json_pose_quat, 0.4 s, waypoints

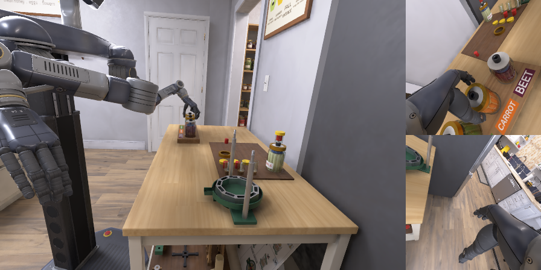R 321 -397 209, 0 0 -100, 96 -30 0, 96, tips 15 -12 123, 21 106 124, 4 106 125, -13 107 122, -28 104 102. L 299 661 142, 0 0 -100, -98 19 0, 81, tips 15 1 124, 24 -94 125, 6 -95 125, -10 -41 57, -22 -41 52. Base. Camera 661 -645 406, -19 94 -28, 98 21 5
{"right": {"position": [0.321, -0.397, 0.209], "rotation": [0.001, 0.805, 0.593, 0.001], "gripper": 0.096, "thumb": [0.015, -0.012, 0.123], "index": [0.021, 0.106, 0.124], "middle": [0.004, 0.106, 0.125], "ring": [-0.013, 0.107, 0.122], "little": [-0.028, 0.104, 0.102]}, "left": {"position": [0.299, 0.661, 0.142], "rotation": [0.002, 0.638, -0.770, 0.001], "gripper": 0.081, "thumb": [0.015, 0.001, 0.124], "index": [0.024, -0.094, 0.125], "middle": [0.006, -0.095, 0.125], "ring": [-0.010, -0.041, 0.057], "little": [-0.022, -0.041, 0.052]}, "base": [0.000, 0.000, 0.000]}

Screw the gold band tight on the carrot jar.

{"right": {"position": [0.321, -0.398, 0.209], "rotation": [0.001, 0.805, 0.594, 0.001]}, "left": {"rotation": [0.002, 0.898, -0.440, 0.001], "gripper": 0.083, "thumb": [0.015, 0.002, 0.124], "index": [0.024, -0.097, 0.125], "middle": [0.006, -0.096, 0.125], "ring": [-0.010, -0.040, 0.064], "little": [-0.021, -0.040, 0.057]}, "base": [0.000, 0.000, 0.001]}
